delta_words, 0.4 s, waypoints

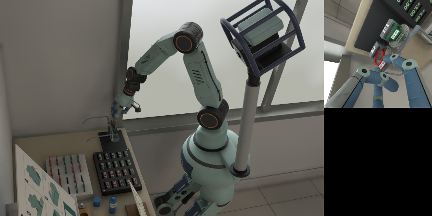R -64 1253 1553, -29 95 -10, -91 -31 -29, 30, tips 0 28 102, 17 11 147, -17 10 146. Base. Camera 1383, 8 60 80, 99 -12 0

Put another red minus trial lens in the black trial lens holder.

R right 1 down 5 near 1 tipaway 1 close 3t500500500i497500499m503500499 B500500500
